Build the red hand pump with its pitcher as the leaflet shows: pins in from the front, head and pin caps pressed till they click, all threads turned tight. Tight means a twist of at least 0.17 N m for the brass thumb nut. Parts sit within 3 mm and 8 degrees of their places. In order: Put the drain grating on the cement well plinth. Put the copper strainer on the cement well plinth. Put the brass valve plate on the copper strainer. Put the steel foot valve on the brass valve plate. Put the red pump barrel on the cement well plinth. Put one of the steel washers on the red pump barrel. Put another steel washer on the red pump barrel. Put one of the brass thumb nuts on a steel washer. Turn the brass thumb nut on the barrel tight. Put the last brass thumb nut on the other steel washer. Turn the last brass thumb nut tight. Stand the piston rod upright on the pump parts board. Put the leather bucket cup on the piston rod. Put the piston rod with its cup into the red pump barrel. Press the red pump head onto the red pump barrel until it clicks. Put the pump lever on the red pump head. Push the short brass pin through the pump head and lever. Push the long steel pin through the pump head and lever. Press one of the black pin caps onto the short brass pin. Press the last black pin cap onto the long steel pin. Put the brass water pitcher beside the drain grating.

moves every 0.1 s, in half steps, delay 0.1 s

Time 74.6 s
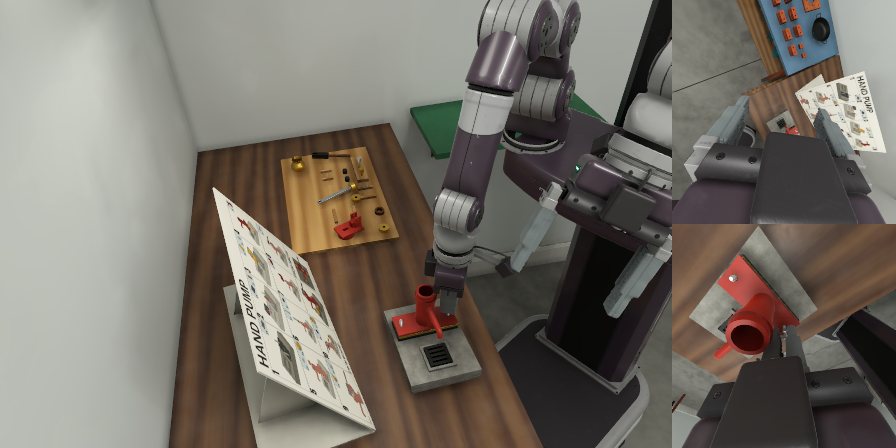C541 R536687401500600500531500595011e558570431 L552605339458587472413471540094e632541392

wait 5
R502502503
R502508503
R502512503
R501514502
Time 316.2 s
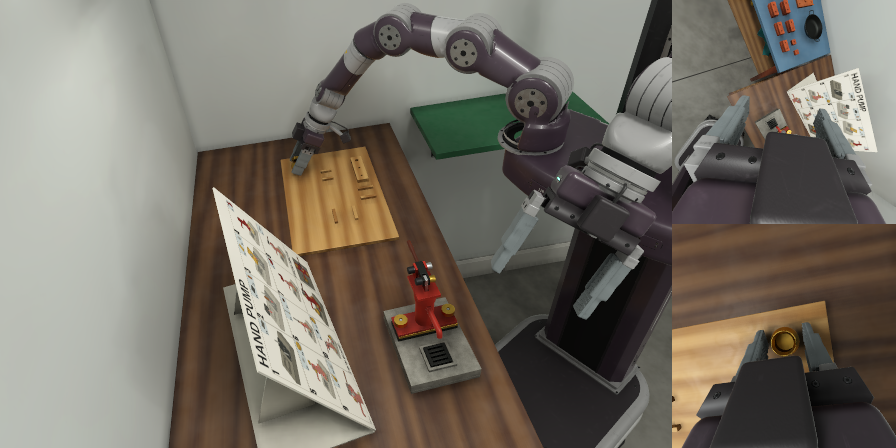C541 R455699541451587493486500599051e526600517 L548613344451583472415463537094e633542393

R502498499500500500461
hold
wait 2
R503474498
R501450495498498501500
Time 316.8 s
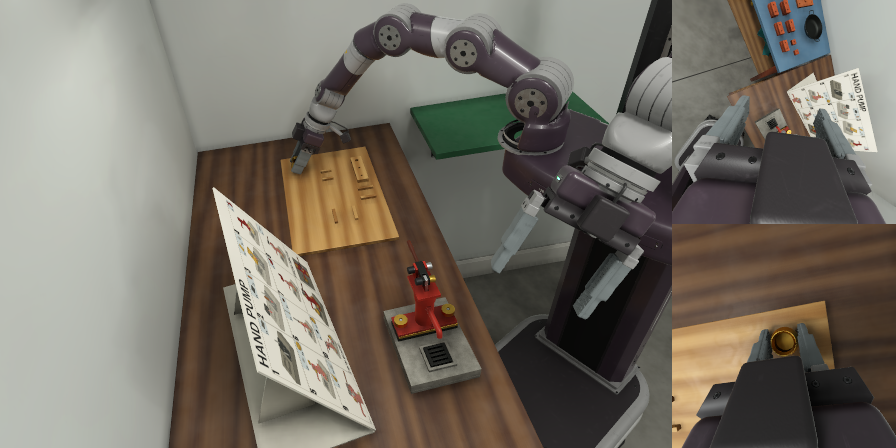C541 R455699541451587492485500599038e525600517 L548613344451583472415463537094e633542393

R496438474487488498500
R494438448474476495500
R505432427462466488500
R525426413459460478500
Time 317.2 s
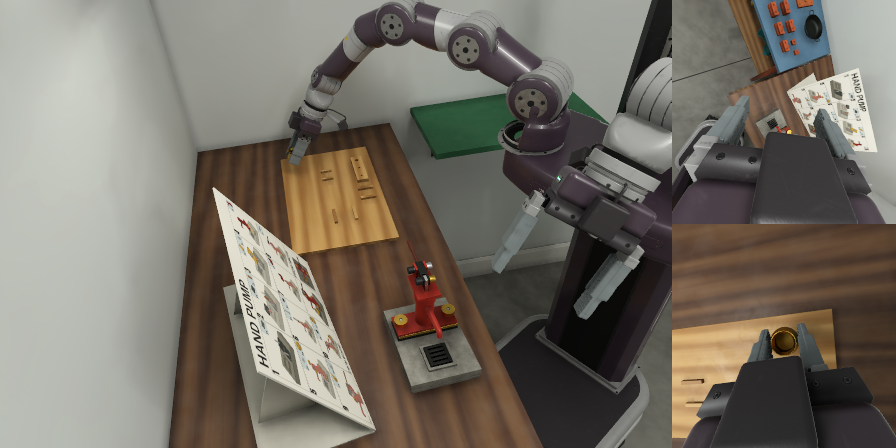C541 R454687535453586481478509597038e526593516 L548613344451583472415463537094e633542393

R549418410465462465500
R562414412477466458500
R558420407496476463500
R544434399515486470500
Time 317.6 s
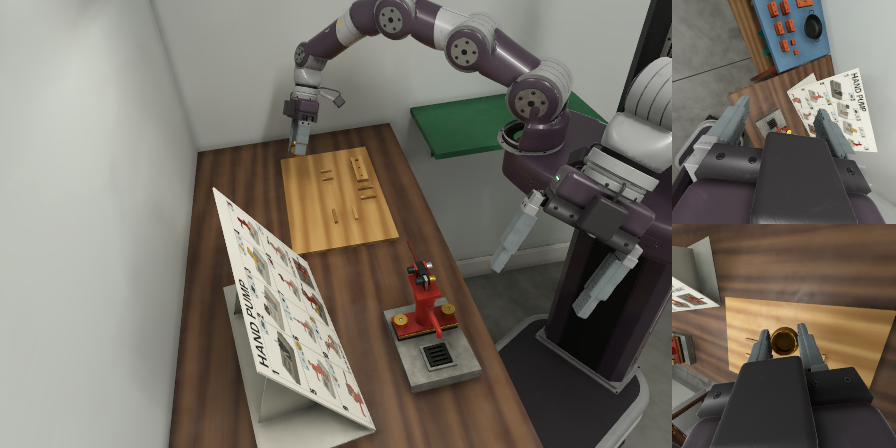C541 R462671517481586452460538583038e526588513 L548613345451583472415463537094e633542393

R529456396527498486500
R518476401533504504500
R518490405534506517500
R523498407532508523500
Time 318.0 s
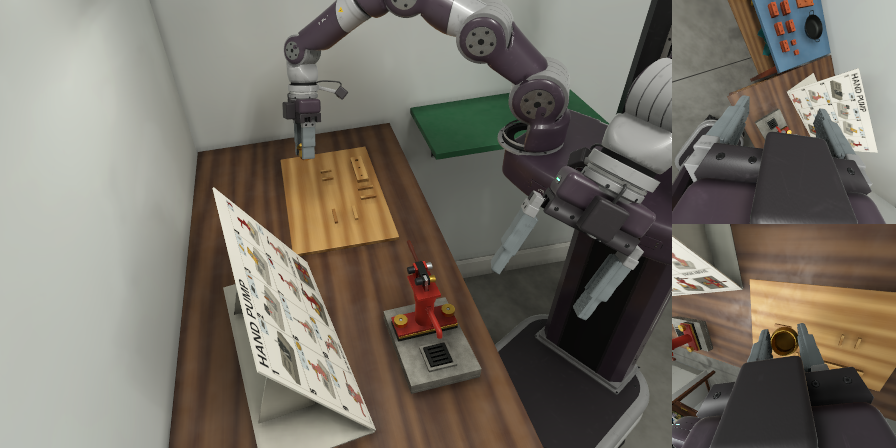C541 R468662498493593464461531587038e529571496 L548613344452583472415463537094e633542393

R531504407529508529500
R538506407525508534500
R543506412516506535500
R543506416509504534500
